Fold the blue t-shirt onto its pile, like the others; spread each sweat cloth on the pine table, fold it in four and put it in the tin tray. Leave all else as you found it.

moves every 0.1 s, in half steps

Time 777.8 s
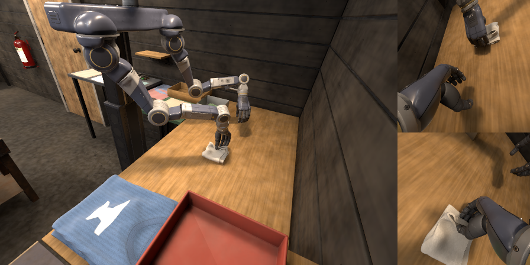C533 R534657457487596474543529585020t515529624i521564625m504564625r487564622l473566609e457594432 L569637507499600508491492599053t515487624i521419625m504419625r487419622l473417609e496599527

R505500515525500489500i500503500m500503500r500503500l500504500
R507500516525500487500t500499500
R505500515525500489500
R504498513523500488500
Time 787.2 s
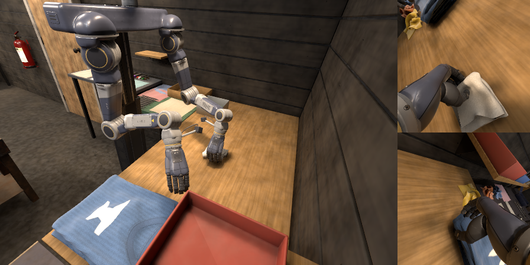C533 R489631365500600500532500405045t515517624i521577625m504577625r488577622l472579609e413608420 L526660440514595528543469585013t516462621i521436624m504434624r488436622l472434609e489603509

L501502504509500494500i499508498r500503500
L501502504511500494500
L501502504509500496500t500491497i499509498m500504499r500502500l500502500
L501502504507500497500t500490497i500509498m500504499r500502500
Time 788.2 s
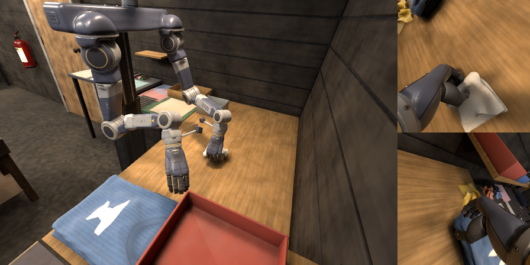C533 R489631365500600500532500405045t515517624i521577625m504577625r488577622l472579609e413608420 L526660441518592536541460582009t517462622i521437625m504437625r487441622l472439609e491602507

hold
Li500510498
Lm501505499l500501500
Lr500501499
Lt500487495m500506498r500502499
Lt500486495i499510497l500501500
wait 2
L499492504
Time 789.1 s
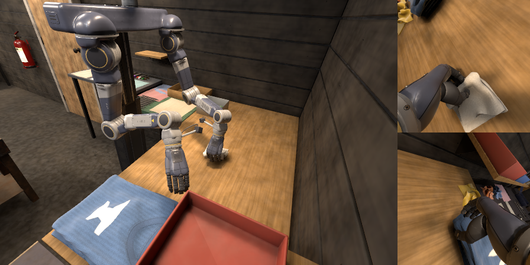C533 R489631365500600500532500405045t515517624i521577625m504577625r488577622l472579609e413608420 L526660441518592536541460582009t517462622i521438625m504438625r487442622l472441609e491602507

L499482504502498498500l501501500
L499474504t500486495r500501500
L499466504502498498500i500511496m501506498
L499458506502496498500r500502500
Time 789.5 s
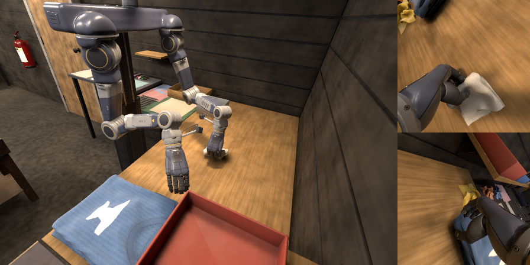C533 R490631365500600500532500405045t515517624i521577625m504577625r488577622l472579609e413608420 L526655441518591538540458582008t517462623i521438625m504438625r487443622l473442609e492602508

L498452508502496498500
L498450510502496498500t500485495
L497448514502492498500
L500444522500486500500
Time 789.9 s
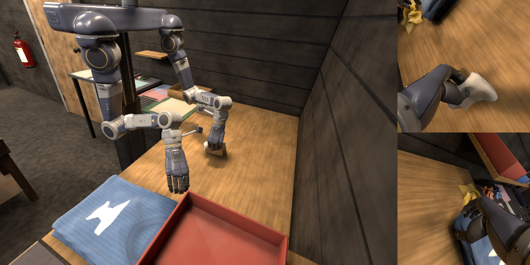C533 R489631365500600500532500405045t515517624i521577625m504577625r488577622l472579609e413608420 L526644443518590540536457583008t517462623i522439625m504439625r487444622l473442609e492602508

L503440535498480502500l500501500
L507438548498476502500
L507440558498476502500
L509444569498476502500
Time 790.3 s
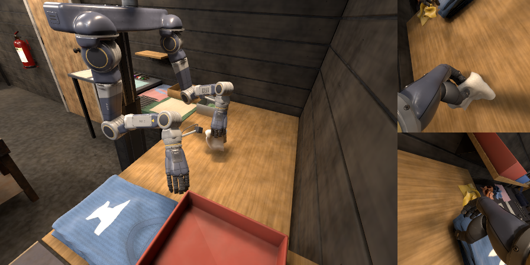C533 R489631366500600500532500405045t515517624i521577625m504577625r488577622l472579609e413608420 L527629455510591540520459589008t516462623i522439625m504438625r487444622l473443609e489603511

L512446576498476502500t501485494
L511454578498478502500
L511462578496478501500
L509472577496476501500
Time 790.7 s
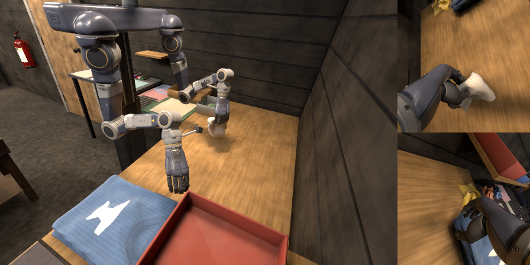C533 R489631366500600500532500405045t515517624i521577625m504577625r488577622l472579609e413608420 L530620472502593537504463593008t516461623i522439625m504438626r487444622l473443609e485605515

L508480575498476500500e480504519
L506484574498476500500e483502525
L506486574496476499500e485500536
L507488577496476497500e486498542
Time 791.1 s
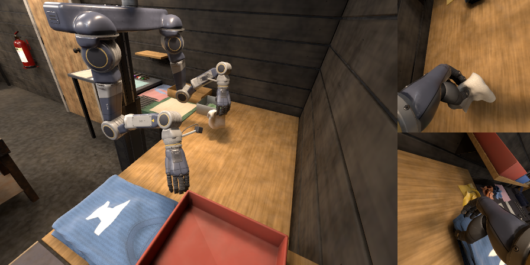C533 R489631366500600500532500405045t515517624i521577625m504577625r488577622l472579609e413608420 L532616489496594534486466593008t515461623i522439625m504438626r487444622l473443609e480605520

L507490579496476497500e484496540
L505490580496476499500e483496535
L504490582496476499500e483496533
L504490584496476499500e484496531
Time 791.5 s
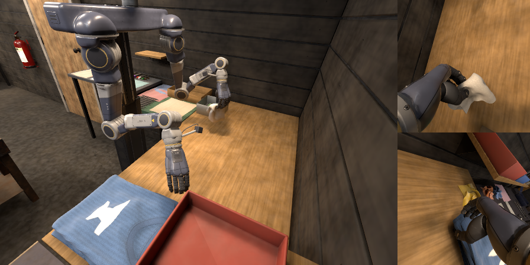C533 R489631366500600500532500405045t515517624i521577625m504577625r488577622l472579609e413608420 L533615504492595530471469590008t515461623i522439625m504438626r487444622l473443609e476605528

L504492584496476499500e484496528
L504494584496476497500e485496524
L502494584496474497500e488496522
L500494584496474499500e492494519
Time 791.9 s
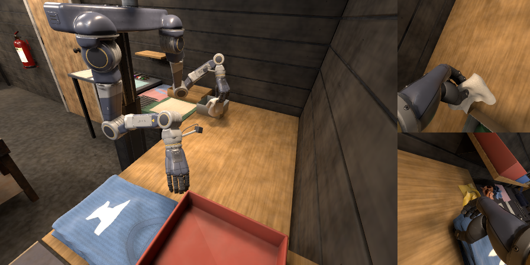C533 R489631366500600500532500405045t515517624i521577625m504577625r488577622l472579609e413608420 L534613525487596524451473583008t514461623i522439625m505438626r487443622l473443609e472604534

L500494586496476499500
L500496586496476497500
L498496583496476497500
L496498581498478498500
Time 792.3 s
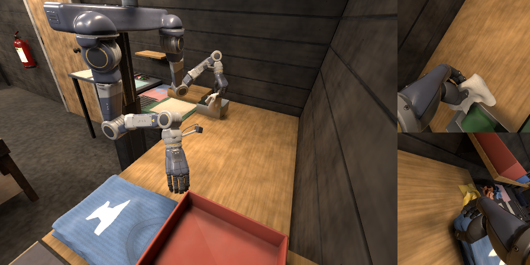C533 R490631366500600500532500405045t515517624i521577625m504577625r488577622l472579609e413608420 L534613542485597519438476575008t514461623i522439625m505438626r487443622l473443609e471603538

L494500580498478498500
L493500580498478498500
L491500578498478498500e503494515
L491500578499480496500e508494510
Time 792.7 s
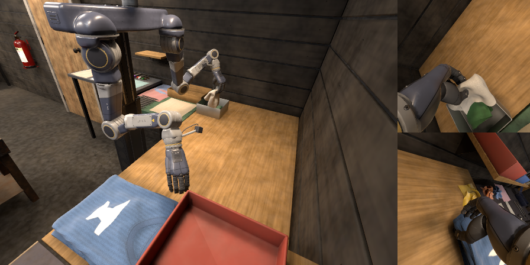C533 R489631366500600500532500405045t515517624i521577625m504577625r488577622l472579609e413608420 L533613562484598513425479563008t513461623i522439625m505438626r487443622l473443609e471601542

L490502573499482496500e513494509
L489502569500482498500e510494512
L490502561500484498500e510494512
L489502555498486498500e511494508
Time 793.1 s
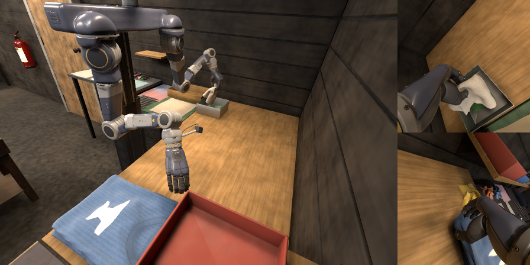C533 R490631366500600500532500405045t515517624i521577625m504577625r488577622l472579609e413608420 L531614575484598511418481554007t513461623i522439625m505438626r487443622l473443609e473600544

L491504547498486498500
L492502539500488498500
L492500533500492498500
L491500525500494498500
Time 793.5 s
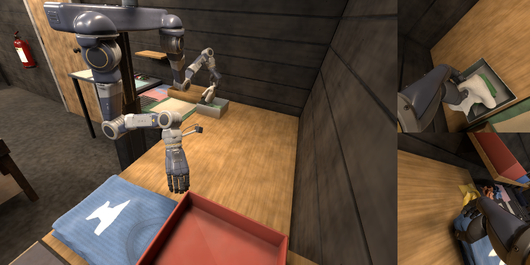C533 R490631366500600500532500405045t515517624i521577625m504577625r488577622l472579609e413608420 L530615585485598508413483546007t513461623i522439625m505438626r487443622l473443609e474598547

L492500519500494498500e506498501
L494500511
L498498502
hold
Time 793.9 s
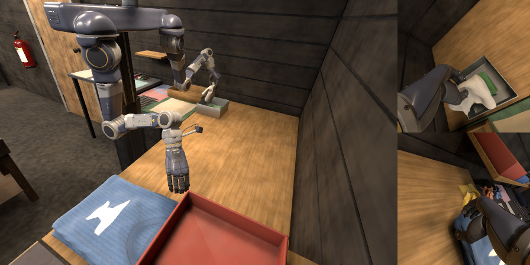C533 R490631366500600500532500405045t515517624i521577625m504577625r488577622l472579609e413608420 L529615587485599508412483544007t513461623i522439625m505438626r487443622l473443609e475598547

hold
hold
hold
L496498497
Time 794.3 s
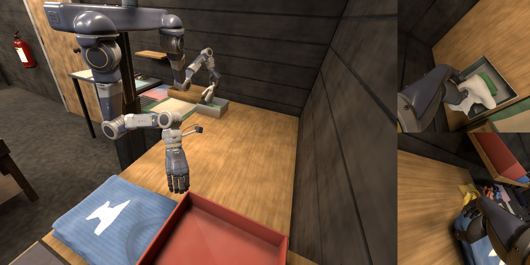C533 R490631366500600500532500405045t515517624i521577625m504577625r488577622l472579609e413608420 L529615587485599508412483545007t513461623i522439625m505438626r487443622l473443609e475598547

hold
hold
L496498499
hold
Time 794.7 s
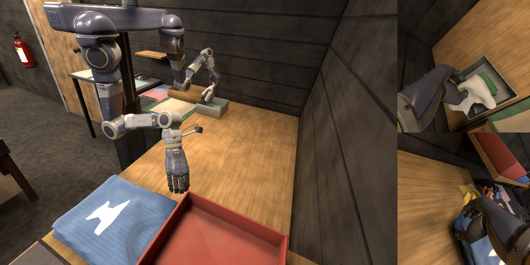C533 R490631366500600500532500405045t515517624i521577625m504577625r488577622l472579609e413608420 L529615587485599508412483545007t513461623i522439625m505438626r487443622l473443609e475598547

hold
hold
hold
hold
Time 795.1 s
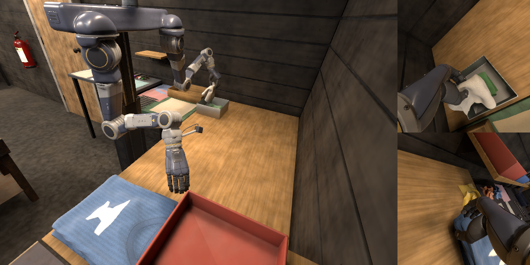C533 R490631366500600500532500405045t515517624i521577625m504577625r488577622l472579609e413608420 L529615587485599508412483545007t513461623i522439625m505438626r487443622l473443609e475598547

hold
hold
hold
hold
L501502496
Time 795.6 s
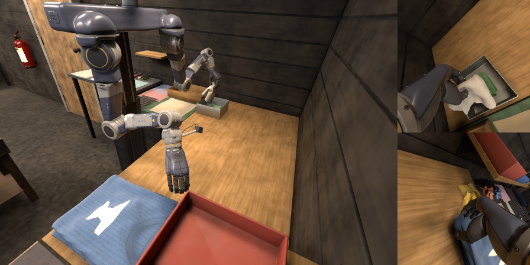C533 R490631366500600500532500405045t515517624i521577625m504577625r488577622l472579609e413608420 L529615587485599508412483545007t513461623i522439625m505438626r487443622l473443609e475598547

L507508495502498502500
L511514494
L512520492502500502500
L509526496503500505500
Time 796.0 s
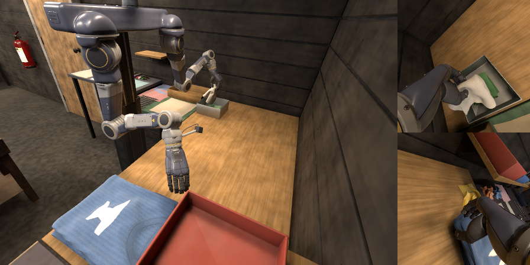C533 R490631366500600500532500405045t515517624i521577625m504577625r488577622l472579609e413608420 L532619586482598509412480544007t513461623i522439625m505438626r487443622l473443609e476598546

L505530497503500507500
L498532498503500507500
L494530501505500507500
L484522507505500507500
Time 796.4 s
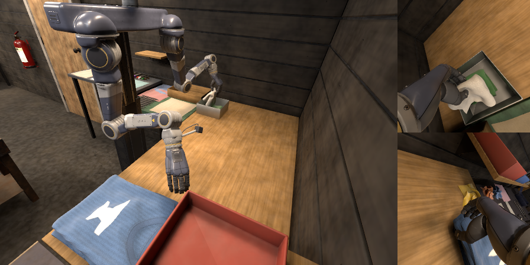C533 R490631366500600500532500405045t515517624i521577625m504577625r488577622l472579609e413608420 L532626586477597512414474543008t513461623i522439625m505438626r487443622l473443609e475599544

L476514510505500507500
L471514511503500505500e502506488
L476516510503500505500e505506487
L491518502
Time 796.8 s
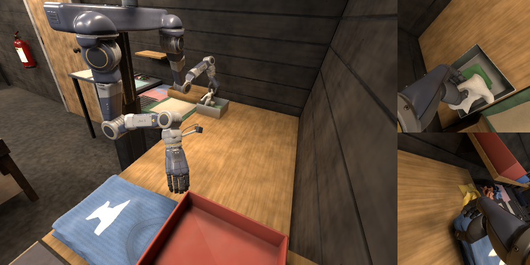C533 R490631366500600500532500405045t515517624i521577625m504577625r488577622l472579609e413608420 L527630588473595514415469543008t513461623i522439625m505438626r487443622l473443609e475600542

L505518495
L519516487
L528514483
L528514483498500498500
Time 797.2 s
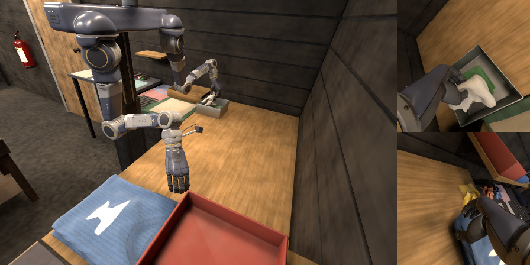C533 R490631366500600500532500405045t515517624i521577625m504577625r488577622l472579609e413608420 L532634586473595514415469543008t513461623i522439625m505438626r487443622l473443609e476601541

L525516487499500496500
L521518488497500493500
L519520487496500491500
L518520489498498491500
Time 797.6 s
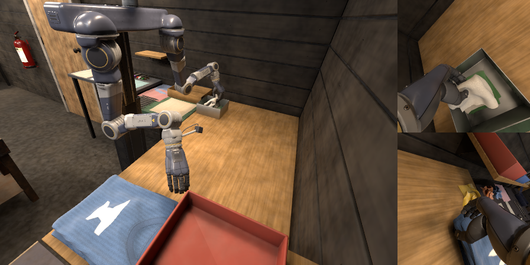C533 R490631366500600500532500405045t515517624i521577625m504577625r488577622l472579609e413608420 L538639583477597511414474544008t513461623i522439625m505438626r487443622l473443609e477601539

L516522491498498491500
L514522491496500489500
L512522492494500489500
L509524494494500489500
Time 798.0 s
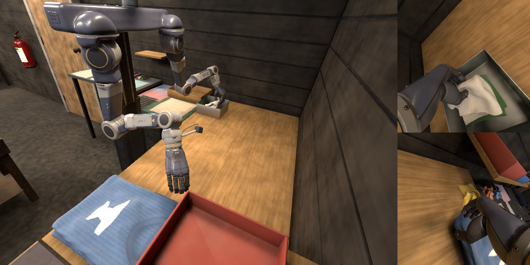C533 R490631366500600500532500405045t515517624i521577625m504577625r488577622l472579609e413608420 L541644581484598508412482544007t513461623i522439625m505438626r487443622l473443609e477602538

L507524493494500487500
L505520495494500489500m500507497
L503518496496500491500t504486495
L500514498498500491500
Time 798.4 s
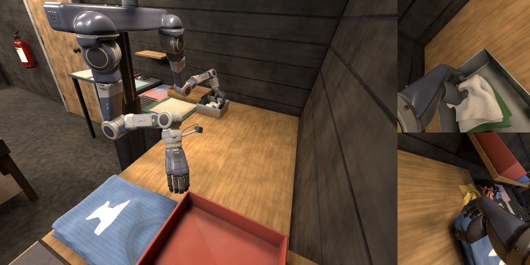C533 R490631366500600500532500405045t515517624i521577625m504577625r488577622l472579609e413608420 L543649580492600504411491545007t513461622i522439625m504438626r487443622l473443609e476602536

L498510498497500493500
hold
hold
hold
L496498501497500495500t504488496i499510497l500499500
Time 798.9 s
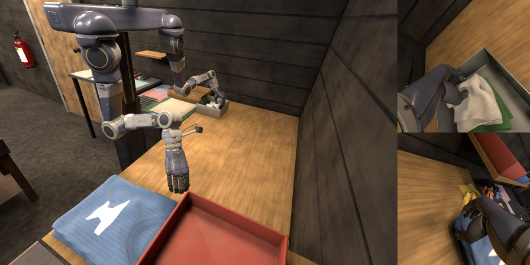C533 R490631366500600500532500405045t515517624i521577625m504577625r488577622l472579609e413608420 L543650580494600503411493545007t513461622i522439625m504438626r487443622l473443609e476603536

L496496501496500489500t503497499i499504499m500503499r500497500l499495500
L498496500494500487500t502508501i499498500m500498499r500492500l500493500
L498496500494500487500t502510502i499497500l500493500
L498496500494500489500t501513502i499492500m499494500r500491500l500491500
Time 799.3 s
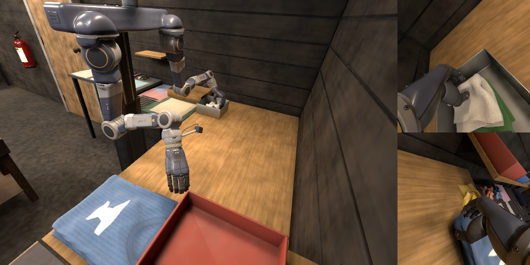C533 R490631366500600500532500405045t515517624i521577625m504577625r488577622l472579609e413608420 L544649580503600499411503545016t515467624i521437625m504436625r487437622l473436609e475603535

L498496500492500488500i500495500m500496500r500496500l500494500
L498496500492500486500t500510500i500494500m500494500r500493500l500492500
L496494499494500487500t500503500i500498500m500498500r500497500l500497500
L496494499496500491500t500504500i500495500m500495500r500494500l500494500
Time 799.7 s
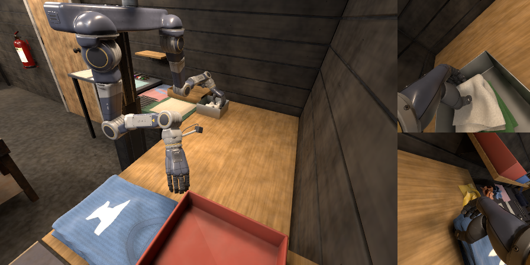C533 R490631366500600500532500405045t515517624i521577625m504577625r488577622l472579609e413608420 L544649580511599495411512545032t515478625i521430625m504430625r487430622l472428609e475603535

L498490498i500497500
L500484498t500503500i500496500m500495500r500496500l500495500
L503476496
L503466496t500503500i500497500m500497500r500497500l500498500
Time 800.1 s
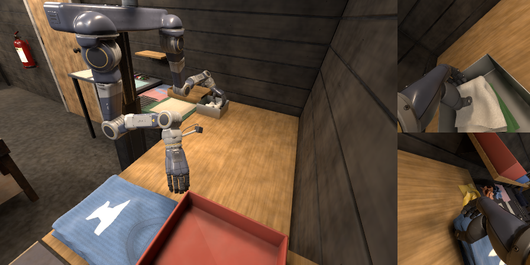C533 R490631366500600500532500405045t515517624i521577625m504577625r488577622l472579609e413608420 L544646580514599493412515545040t515481625i521426626m504426625r487425622l472423609e475603535

L505456497502500502500i500497500m500498500l500498500
L505448495503500505500t500502500
L506446489505500507500m500499500
L508448479504500511500
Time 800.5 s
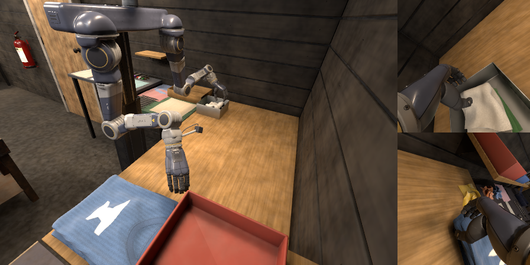C533 R490631366500600500532500405045t515517624i521577625m504577625r488577622l472579609e413608420 L546635578510599496411511545045t515483625i521423626m504423625r487423622l472421609e476603536

L510452469504500511500
L508462459506500511500
L506474448506500511500
L504482446503500507500
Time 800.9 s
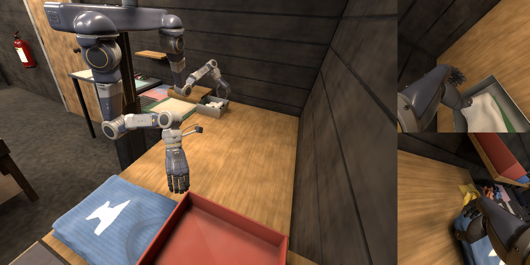C533 R490631366500600500532500405045t515517624i521577625m504577625r488577622l472579609e413608420 L548627570501600500411501545045t515483625i521423626m504423625r487423622l472421609e477603534

L502490449
L500496469
L498498491
L498498500
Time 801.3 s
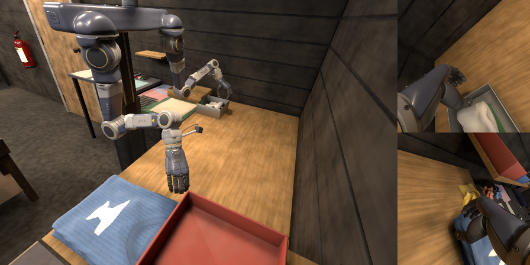C533 R490631366500600500532500405045t515517624i521577625m504577625r488577622l472579609e413608420 L549626563500600500411500545045t515483625i521423626m504423625r487423622l472421609e476604530

hold
hold
hold
R505502495498504500500 L498498489500504500500
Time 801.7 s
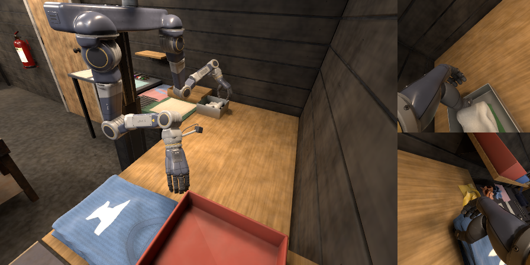C533 R490631366500600500532500405045t515517624i521577625m504577625r488577622l472579609e413608420 L549626563500600500411500545045t515483625i521423626m504423625r487423622l472421609e476604530

R512506490498508500500r500498500l500498500 L498498477500508500500t500498500i500501500r500501500l500501500
R522510484496512499500t500506500i500497500m500499500 L499500461500512500500t500499500m500501500
R529512475494516499500t500503500m500497500r500496500 L500500449500516500500t500499500m500501500r500502500l500502500
R534514472494518499500t500503500i500498500m500499500l500497500e555496513 L497500442500518500500t501494499i500503500m500502500e488504488
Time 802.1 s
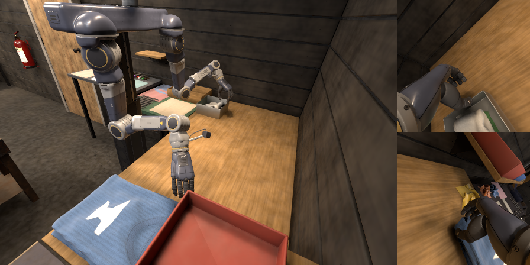C533 R496633361500600497521497402039t515520624i521574625m504575625r488574622l472577609e420608420 L549626553500600500416500554043t515482625i521424626m504424625r487424622l472422609e475605528

R534516470494518499500t501509498i500495499m500497499r500495500l500495500 L495500440500518500500t500498500m500503500r500502500l500502500e486504487
R532516472494518499500t500503500i500496500m500495500 L495502440500518500500t500495499i500503499m500502499
R528516469494520499500t500503500i500496500r500496500l500496500 L495502440500520500500t500499500i500502500m500503500r500502500l500502500
R527516469494520499500t499501501i500497501m500496501l501497500 L493502440500520500500t500496500i500502500m500501500l500502500
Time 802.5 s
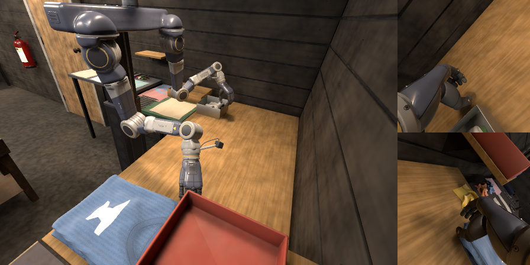C533 R503637354499600493507493400031t515525624i521570625m504571625r488569622l472572609e432606422 L548627540500600500425500566035t515478624i521427625m504427625r487426622l472424609e472606525

R527516469492520498500t499500500i500499500m499500500r500496500l501496500 L493502442500520500500t500499500i500502500m500502500r500503500l500502500
R524516470492518498500t500507498i500496499m500498499 L491502441498520500500t500497500m500501500l500502500
R522516470494516499500t500504500i500495500m500495500r500496500l500496500 L491504441498522500500t500492498i500504499m500503499r500503500l500503500
R519516467496516499500t500502500 L489506441500522500500t500499500i501500500m500499500
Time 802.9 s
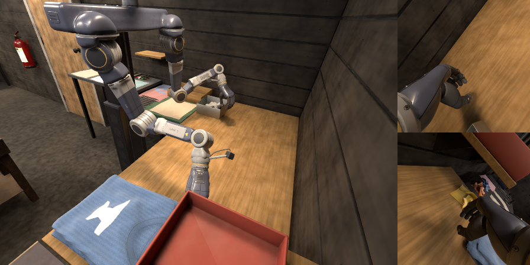C533 R509641347499599488493488401022t515529623i521565625m504567625r488565622l473567610e443603422 L547628527500600500437500577027t515472623i521431625m504429625r487429622l472427609e470607521

R517516467496514499500t500500501i500497500m500496500r500497500l500496500 L489508441500522500500t500495499i500503500m500501500r500503500l500504500
R517518465494514499500t500502501i500497500m500496500 L489508441500524500500t500502501i500501501m500502501
R513518464494516501500i500496500m500495500r500497500l500497500 L487510442500522500500t500500501i500503501m500504501r500503500l500503500
R511516463496514501500t500504500 L486512446500520500500i500503500m500504500
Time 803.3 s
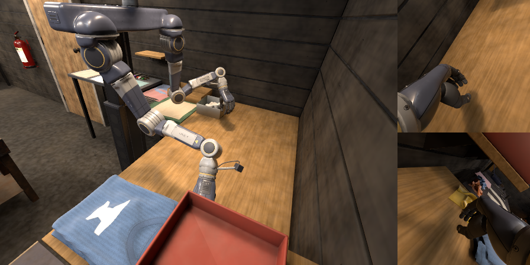C533 R513645339496599485482485403015t515531625i521561625m504561625r488562622l473563610e452599418 L545630514500600501451499587026t515473624i521432626m504431626r487433622l472431609e468607518

R508514467496512499500t500505498i500497499m500498499r500497500l500498500 L487512451498520500500t500497500m500501500r500502500l501502500
R505510474496510499500t501511497i500494498m500497499 L489508461498516500500t501490498i500506499m500502499
R501506482496506499500t500502500i500499500m500499500 L491506474500510500500t500498500i500501500m500501500
R500502492t500505499i500497500m500498500 L494502489500504500500t500495499i500503500m500503500
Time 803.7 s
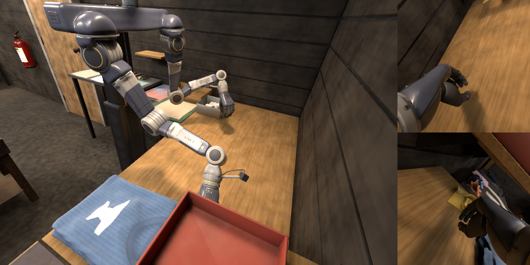C533 R514648334496598483476482405006t516538623i521557625m504559625r488560622l473562609e458595414 L543632506500600500460500592017t516467624i521436625m504433625r487434622l473432609e467607517

R498500500500502500500t501509497i499495499m500497499 Lt499505501i500498500m500502500
Rt500497501i500502500m500501500 L498498500m500501500
Ri500504501
Rm500502501
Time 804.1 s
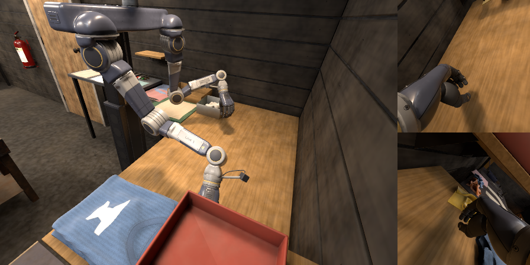C533 R514648334495598483475482405006t516538623i521558625m504559625r488560622l473562609e458595414 L543632506500600500460500592021t515471624i521435625m504435625r487434622l473432609e467607517

hold
hold
L500500502
hold
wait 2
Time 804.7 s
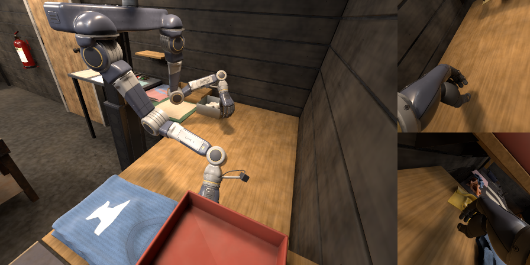C533 R514648334495598483475482405009t515535624i521559625m504559625r488560622l473562609e458595414 L543632506500600500460500592021t515471624i521435625m504435625r487434622l473432609e467607517

R505508485498498500500
R512516470494498501500
R515522454491498502500
R515526446491496502500
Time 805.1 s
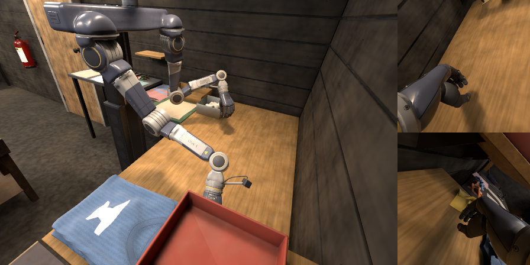C533 R517651328494598479477479405009t515535624i521559625m504559625r488560622l473562609e462592409 L543632506500600500460500592021t515471624i521435625m504435625r487434622l473432609e467607517

R507526442489496502500
R497522442490496500500
R487516440496494499500
R481512441500492498500
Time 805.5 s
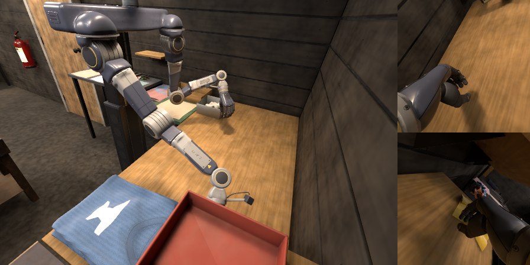C533 R517656314494596474480473406009t515535624i521559625m504559625r488560622l473562609e465587397 L543632506500600500460500592021t515471624i521435625m504435625r487434622l473432609e467607517

R479508449502494498500
R481506462502494498500
R487508475504494499500
R490512488506496499500
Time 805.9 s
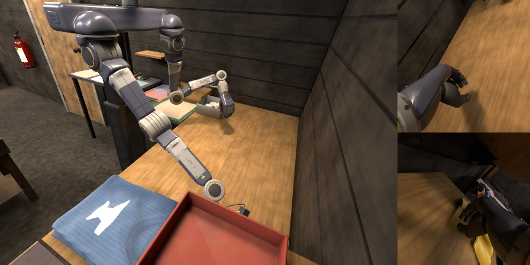C533 R514659305496597476485476404009t515535624i521559625m504559625r488560622l473562609e463585390 L543632506500600500460500592021t515471624i521435625m504435625r487434622l473432609e467607517

R495512495506498499500
R496510499506500499500
R498504500504500499500
hold
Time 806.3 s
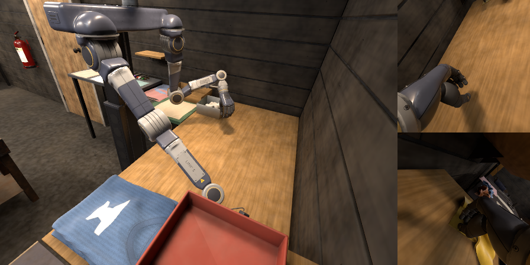C533 R513661304497598480485480403009t515535624i521559625m504559625r488560622l473562609e464582386 L543632506500600500460500592021t515471624i521435625m504435625r487434622l473432609e467607517

Rt500499501
R495502503
Rt500498501
hold
